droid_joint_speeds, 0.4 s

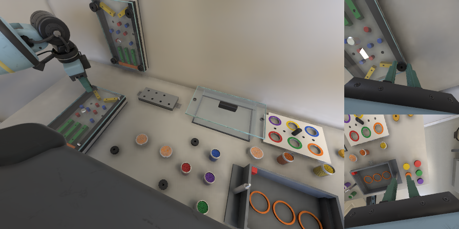R joints 131 79 -75 128 106 -107 51, 373 -366 182, 0 0 -100, 0 -100 0, 26. L joints 98 80 -63 102 -94 93 164, 459 498 54, 1 0 -100, 59 81 0, 25. Torso joints 318. Base. Camera 209 30 429, 55 24 -80, 40 -91 0

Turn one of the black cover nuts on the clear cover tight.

[0.00, 0.00, 0.00, 0.00, 0.00, 0.00, 0.00, 0.76, -0.05, -0.01, 0.05, 0.00, 0.00, 0.01, -1.57, 0.86, 0.000, 0.000, 0.000, 0.000]
